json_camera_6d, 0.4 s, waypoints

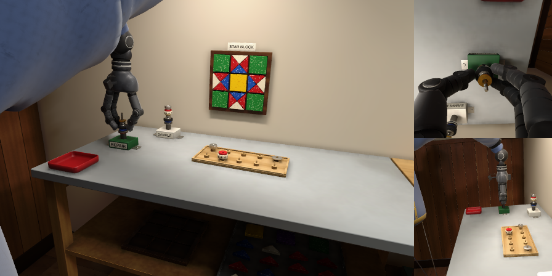R -282 -47 932, -6 95 31, -93 -17 32, 26, tips 0 -25 176, 15 23 178, -15 24 178. Camera 331, 3 -95 -31
{"arm": {"position": [-0.282, -0.047, 0.932], "rotation": [-0.355, 0.270, -0.895, -0.933, -0.167, 0.319], "gripper": 0.026, "thumb": [0.000, -0.025, 0.176], "index": [0.015, 0.023, 0.178], "middle": [-0.015, 0.024, 0.178]}}

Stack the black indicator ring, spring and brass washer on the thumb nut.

{"arm": {"position": [-0.279, -0.107, 0.913], "rotation": [-0.355, 0.270, -0.895, -0.933, -0.167, 0.319], "gripper": 0.011, "thumb": [0.000, -0.019, 0.174], "index": [0.015, 0.018, 0.176], "middle": [-0.015, 0.018, 0.176]}}
